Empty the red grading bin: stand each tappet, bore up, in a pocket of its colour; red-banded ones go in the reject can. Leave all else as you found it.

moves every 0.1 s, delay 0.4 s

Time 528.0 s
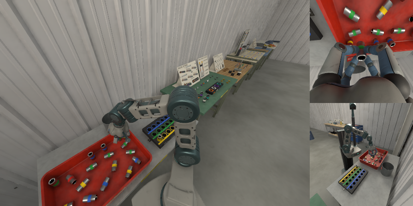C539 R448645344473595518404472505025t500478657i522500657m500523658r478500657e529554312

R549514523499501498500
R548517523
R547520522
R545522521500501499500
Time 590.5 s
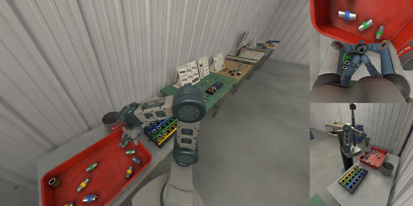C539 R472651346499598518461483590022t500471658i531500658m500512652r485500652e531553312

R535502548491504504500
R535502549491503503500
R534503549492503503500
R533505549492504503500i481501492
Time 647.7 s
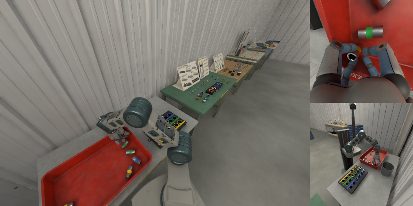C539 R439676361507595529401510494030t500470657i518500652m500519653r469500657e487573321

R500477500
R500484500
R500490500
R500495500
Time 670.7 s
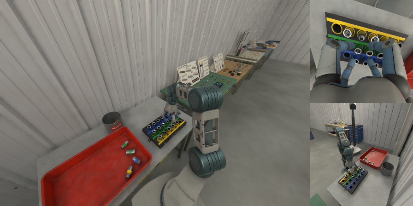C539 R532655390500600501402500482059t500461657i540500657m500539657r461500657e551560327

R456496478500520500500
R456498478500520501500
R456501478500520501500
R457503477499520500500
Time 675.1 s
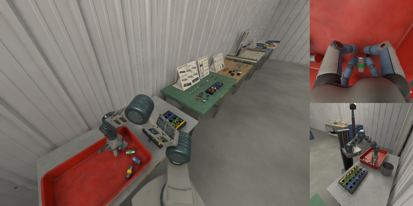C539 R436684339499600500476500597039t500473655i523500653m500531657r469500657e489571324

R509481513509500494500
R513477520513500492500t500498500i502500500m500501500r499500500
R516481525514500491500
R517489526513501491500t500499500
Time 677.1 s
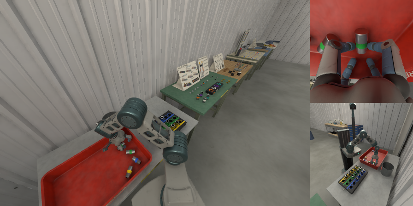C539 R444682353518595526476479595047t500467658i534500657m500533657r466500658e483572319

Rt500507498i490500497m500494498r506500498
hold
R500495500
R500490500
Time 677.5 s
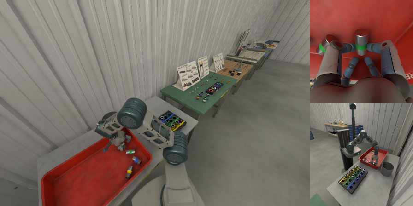C539 R444683353517595526476479595039t500469657i532500657m500527656r473500656e482572320

R500484500499500501500
R501479500497500503500
R501473501492501505500
R501470502488501508500
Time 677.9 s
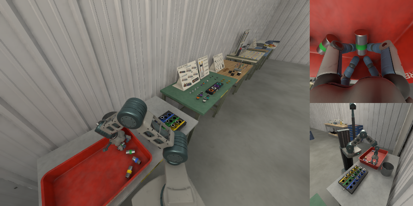C539 R444682353517595526476478595033t500470657i532500658m500522654r478500654e482572319

R500468503485500510500
R501468502483500511500
R501471502483500511500
R501475502484500510500
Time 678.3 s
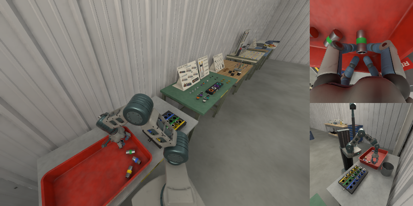C539 R444673353512597519477484596033t500470657i532500658m500522654r478500654e489568320

R501481502488500507500
R501488501492500505500
R500494500495500503500
hold
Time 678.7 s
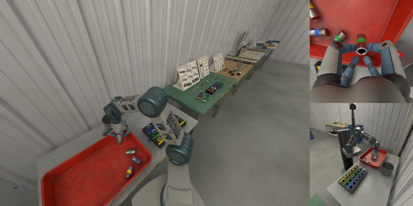C539 R444661353498600497478502598033t500470657i532500658m500522654r478500654e502563326

hold
R500500500
Ri489501496
R503499502t500508497i485501494m500496498r504500498
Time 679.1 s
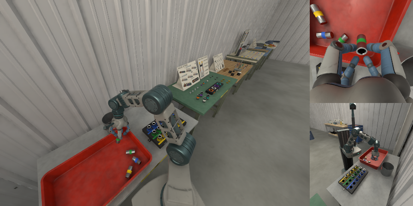C539 R444656353492599487478511597033t500470657i532500658m500522654r478500654e507563330

R509497505501500499500t500509497i483501494m500495498r506500498
R520495511502501498500i484501494m500495498
R531492517504502497500i484501494
R540490522505502496500i484501494e526495495
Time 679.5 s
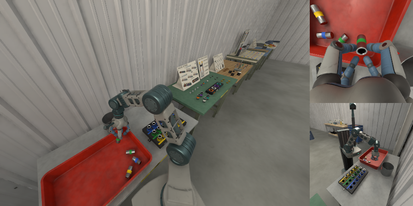C539 R444657354492599487478511597032t500470657i532500658m500522654r478500654e507563330

R546490525506502495500i484501494
R548491527506502495500
R549492527506502495500
R549493527506502495500
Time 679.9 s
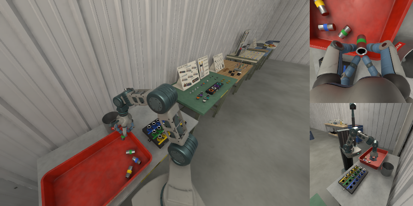C539 R454655359495599491480508598027t500470657i531500657m500517652r484500652e511561329

R550494527506502495500
R550495527506502494500
R550496528507502494500
R550497528507503495500
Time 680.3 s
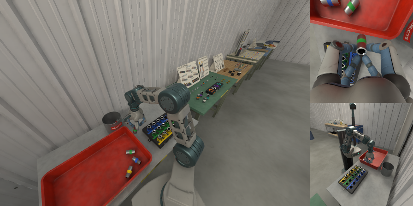C539 R474651371501600500483501598027t500470657i531500657m500516652r484500652e522559327

R550498528507503495500
R550499528507502495500i484501494
R550500528507502495500i484501494
R550501528507502495500i484501494
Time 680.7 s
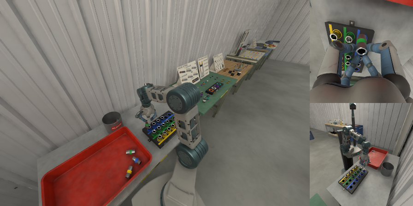C539 R495650382508599508485493599027t500470657i531500657m500516652r484500652e530557325

R550502528507502495500i484501494e514505506
R548504527507502495500i484501494
R547506526507502496500i484501494
R540510523506502497500i484501494
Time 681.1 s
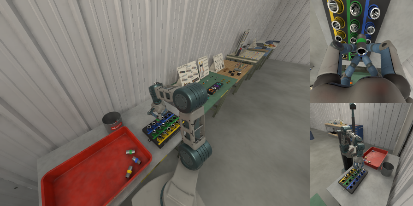C539 R516649394515597517488484598027t500470657i531500657m500516652r484500652e536557325

R531515518505502497500i484501494
R519520511i484501494
R508523505i484501494
R502521501i484501494
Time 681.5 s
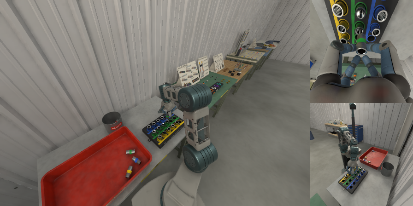C539 R536652406521594525489476597027t500470657i531500657m500516652r484500652e541559328

R500515500i484501494
R499508500i484501494
Ri484501494
R499500499i484501494
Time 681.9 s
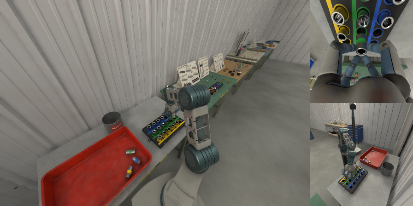C539 R543660410523593528490474596027t500470657i531500657m500516652r484500652e543562333

Ri484501494
Ri484502494
R500500500501500500500i484502494
R499504500502500499500i484502494
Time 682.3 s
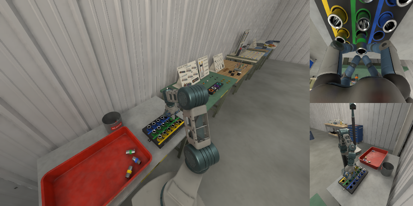C539 R543664410523593528490473596027t500470657i531500657m500516652r484500652e542563335

R499508499502500498500i484502494
R499510499501500498500i484502494
R500509500i484502494
R500510500i484502493
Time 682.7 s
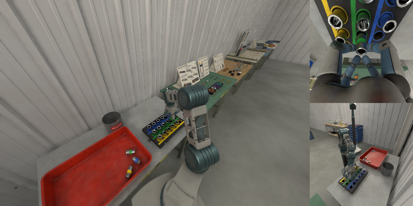C539 R543664410524593529490472596027t500470657i531500657m500516652r484500652e542563334

R500512500t500507498i488501495
R500511500t500502499i496500499
R500509500t500499500i501500500m500501500r499500500
R500505499t500497500i503500500m500503500r497500500
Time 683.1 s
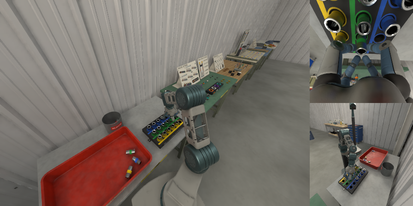C539 R543668410526592531489471595027t500470657i531500657m500516652r484500652e541564336

Rt500496500i504500500m500506501r494500501
Rt500494500i506500500m500513503r486500503
Rm500514504r486500504
Rt500499500i501500500m500512504r488500504
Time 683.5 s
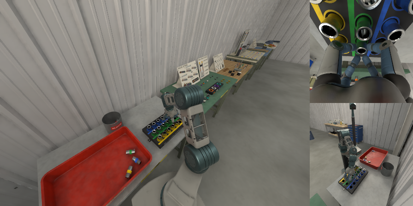C539 R542672410526592530490471595029t500468658i533500658m500517652r483500652e540566338

R500496500i499500500m500508503r492500503
R498489499500499500500r495500501
R493482492499498500500i499500500
R484478482497495499500m500502500
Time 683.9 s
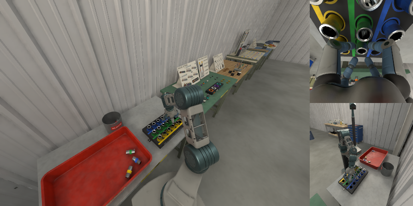C539 R542672410525592530490471595048t500463658i538500658m500529655r470500656e540566338

R474479472495492499500
R466484464494489499500
R461489459493488499500
R460492458493488499500
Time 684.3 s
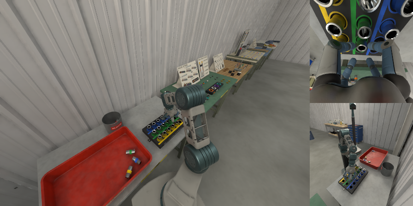C539 R541667408525592530487472595052t500464658i537500658m500535658r464500657e540564336

R460493458493488500500
R460494457493488500500
R460495456493487500500
R459496457493487500500
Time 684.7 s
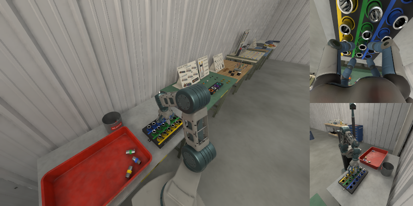C539 R527661392522594527472480594054t500464658i537500658m500536657r464500657e539558326

R460497457493487500500
R460498457493487500500
R459498457494487501500
R459498457494487501500
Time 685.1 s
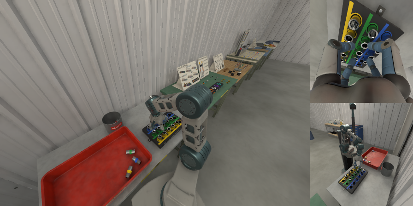C539 R510658374518596522456488589054t500464658i537500658m500536657r464500657e537555317

R460499456494487501500
R460500456494487501500
R459500457494487501500
R459500457494487501500
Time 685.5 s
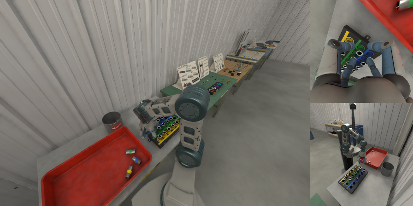C539 R494657357514598517440494580054t500464658i537500658m500536657r464500657e535554313

R459501457495487502500e480505497
R461502457495487502500
R462503457495487502500
R459503458495487503500
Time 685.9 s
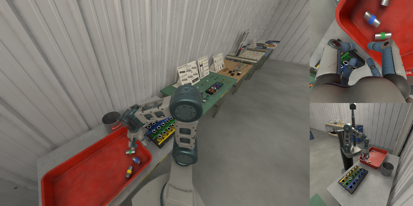C539 R477657338510599512426499567054t500464658i537500658m500536657r464500657e529554312

R459504457495487503500
R461504457495487503500
R461505458495487503500
R460506458496487503500
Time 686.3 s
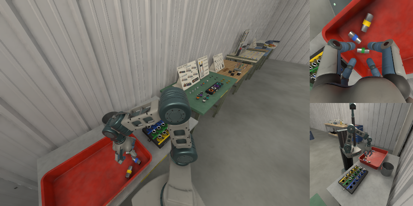C539 R461658320506600507415502552054t500464658i537500658m500536657r464500657e519555311

R460506458496486503500
R460506458496486504500
R461507458496487504500
R462508458496487504500e467516485
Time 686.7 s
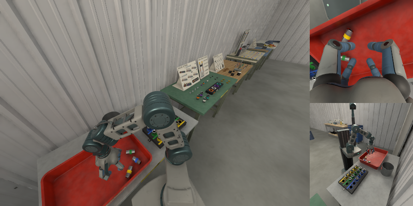C539 R444660302502600502406501535054t500464658i537500658m500536657r464500657e507557308

R461509458497487504500
R461510458497487505500
R462512459497487505500
R464513461497488504500
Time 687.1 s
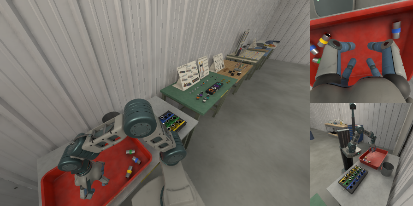C539 R428663284498600497401499517054t500464658i537500658m500536657r464500657e492561303

R471512469498490504500
R480509480498494503500
R490506490499497502500
hold
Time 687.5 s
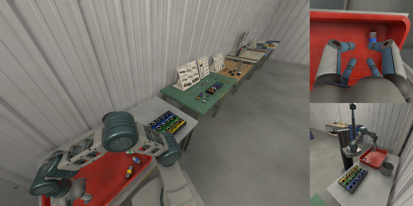C539 R412667266494599492400494498054t500464658i537500658m500536657r464500657e478568295

hold
hold
hold
R500500500
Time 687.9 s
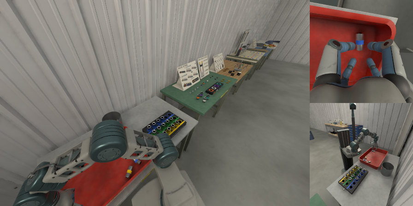C539 R405671258492599489401491490054t500464658i537500658m500536657r464500657e469573290

R500502500t500497500i503500500m500503500r496500500
R500507500
R499514501t500497500m500503500
R499521501499501500500
R499523501
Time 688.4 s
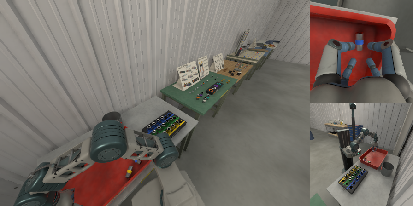C539 R405671258492599489401491490054t500464658i537500658m500536657r464500657e469573290

R500522501500501501500
R500517501t500512500i487500500m500488500r512500500
R500511500
R500506500t500513500i487500500m500488500r512500500
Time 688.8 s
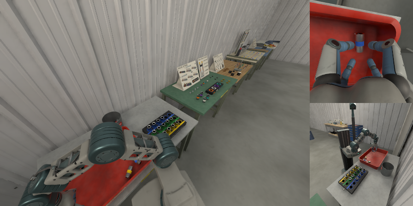C539 R404676259492599489401491490060t500460658i540500658m500540658r460500657e467575290

Rt500501499i497500498m500499499r500500499
R500502501t500503498i492500496m500497498r502500498
Rt500506496i487500494m500494496r506500496
R499501502m500492496r508500496
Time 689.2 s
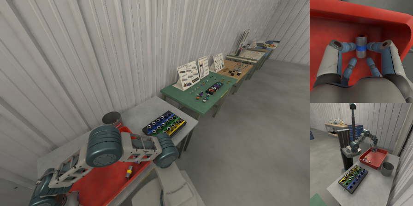C539 R404683259491599489401490491044t500469658i532500658m500532658r468500657e465578289

R498500505
R496500510m500498499r502500499
R495500515r501500500
R495500516t500503499i494500498m500499500
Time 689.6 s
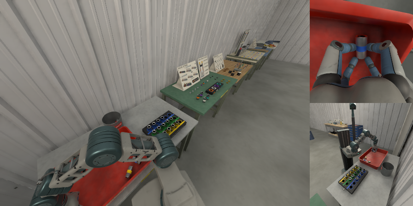C539 R404684259491599489401490491038t500469657i531500658m500526656r473500655e465578289

R496500513t500501500i501500500m500499500r501500500
R497500508t500498500i502500500m500502500r498500500
R499500503t500496500i504500500m500505500r495500500
R500498500501501500500t500492500i507500499m500511501r490500501
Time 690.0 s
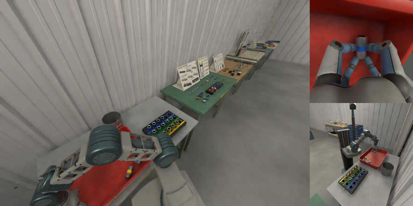C539 R403684262491599489401490491035t500469657i531500657m500523654r477500654e464578291

R501495499503501501500t500492500i507500499m500512502r489500502
R502491498506500503500t500496501i504500500m500510503r490500503
R503487497509500505500t500499500m500507502r493500502
R504483495512501507500t500499500i501500500m500505501r494500501
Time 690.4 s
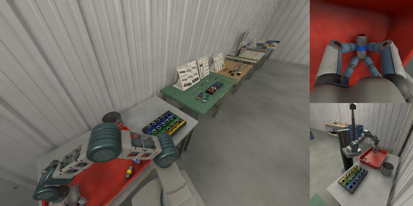C539 R401684266491599489401490491039t500467657i535500658m500525654r475500654e464579292

R505481494514501508500r496500501
R506483493515501508500m500502500
R507489493514501507500e511498477
R506496494511501505500m500501500e507502481
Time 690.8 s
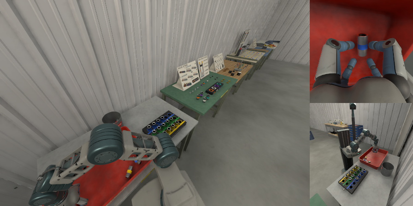C539 R402681266487599496401487491058t500460658i540500657m500537657r463500656e467576289

R504501496507501503500
R502503497
hold
hold
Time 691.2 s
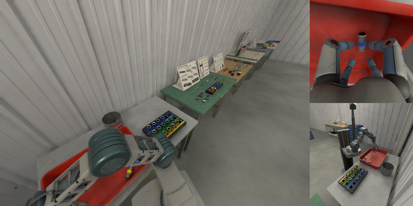C539 R404674264476596515403478489062t500459657i541500657m500540657r460500657e473572281

hold
R499505499501499500500
R499510498
R499516498501499500500
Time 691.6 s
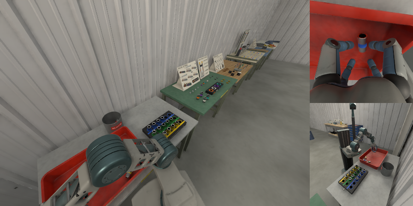C539 R405675263474594521404476489063t500459657i541500657m500541657r459500657e473574278

R500518498500499500500t500506500i495500500m500495500r506500500
R500515499t500512500i489500500m500489500r512500500
R500510500t500512500i489500500m500489500r512500500
Rt500511500i489500500m500489500r512500500
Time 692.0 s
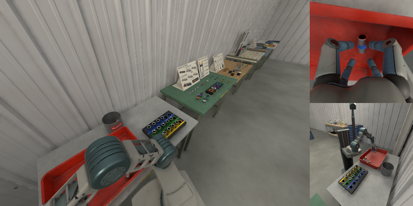C539 R405677262474594522404476488063t500459657i541500657m500541657r459500657e472575277

Rt500501499i499500499m500500499r501500499
Rt500503498i494500497m500497498r503500498
Ri493500496m500497497r503500497
Rt500506498i490500497m500494498r506500498
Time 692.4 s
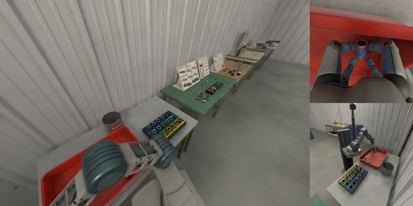C539 R405683262474594522404476487045t500469658i533500657m500532657r469500657e470577275

Ri491500498
R500495500t500506498r502500500
R500490500
R500484500501500501500i491500497r502500499
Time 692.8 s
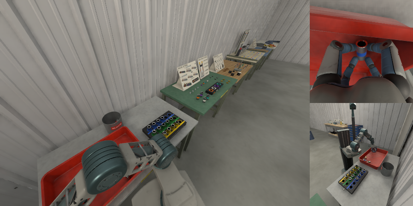C539 R405683262474594522404476487040t500469657i532500657m500528656r474500656e470577275

R501479500
R501475499503500503500
R501471499504500505500
R501468499505500506500
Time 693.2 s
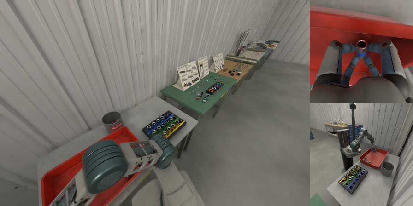C539 R405681262474594522404476487035t500470657i532500658m500524655r477500655e471577275

R501468500506500507500
R500471499506500507500
R501476499505500506500
R501483499504500504500
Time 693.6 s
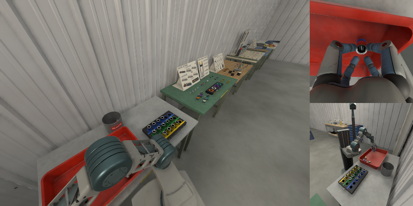C539 R405671262469592525405472486035t500470657i532500658m500524655r478500655e475572276

R500489500503500503500
hold
R500498500
hold
